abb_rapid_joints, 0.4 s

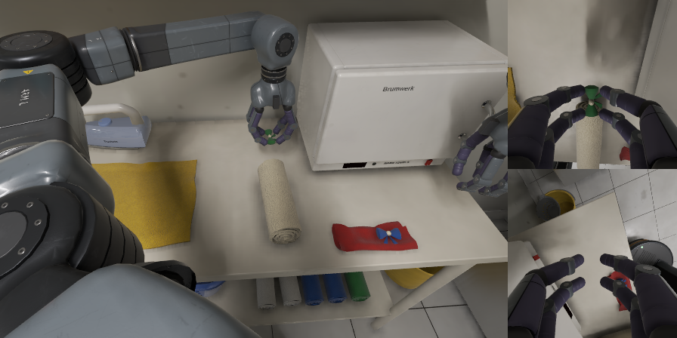R joints 93 25 -90 80 92 -91 -150, 728 -65 155, 0 0 -100, -91 -42 0, 26, tips 22 -22 176, 22 22 176, -22 23 176, -22 -23 176. L joints 98 76 -100 94 -88 87 -23, 581 401 120, 1 0 -100, 75 -66 1, 23, tips 22 21 174, 22 -21 174, -22 -21 174, -22 22 174. Torso joints 663. Head 41 47. Camera 110 53 604, 51 45 -73, 66 -75 0
T_ROB_R: MoveAbsJ [92.8,25.2,-90.3,80.0,92.4,-91.1,-150.3], vmax, fine, tool0;
T_ROB_R: g_MoveTo 25.7;
T_ROB_R: Set_thumb [22.0,-22.5,176.4];
T_ROB_R: Set_index [22.1,22.4,175.9];
T_ROB_R: Set_middle [-22.1,22.7,175.7];
T_ROB_R: Set_ring [-22.1,-22.6,176.0];
T_ROB_L: MoveAbsJ [97.7,75.6,-99.8,93.9,-88.2,87.1,-23.4], vmax, fine, tool0;
T_ROB_L: g_MoveTo 23.2;
T_ROB_L: Set_thumb [21.9,21.1,174.3];
T_ROB_L: Set_index [22.1,-21.3,174.4];
T_ROB_L: Set_middle [-22.1,-20.6,174.2];
T_ROB_L: Set_ring [-22.1,21.7,174.1];
Set_torso [662.9];
Set_head [41.2,47.1];

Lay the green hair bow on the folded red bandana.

T_ROB_R: MoveAbsJ [92.8,25.3,-90.3,80.1,92.3,-91.1,-150.2], vmax, fine, tool0;
T_ROB_R: g_MoveTo 26.0;
T_ROB_R: Set_thumb [22.0,-22.5,176.5];
T_ROB_R: Set_index [22.1,22.6,175.9];
T_ROB_R: Set_middle [-22.1,22.8,175.7];
T_ROB_R: Set_ring [-22.1,-22.8,175.5];
T_ROB_L: MoveAbsJ [100.7,76.2,-101.7,102.8,-87.9,88.1,0.9], vmax, fine, tool0;
T_ROB_L: g_MoveTo 8.7;
T_ROB_L: Set_thumb [21.9,16.8,172.7];
T_ROB_L: Set_index [22.1,-14.6,172.6];
T_ROB_L: Set_middle [-22.1,-14.6,172.5];
T_ROB_L: Set_ring [-22.1,14.4,171.5];
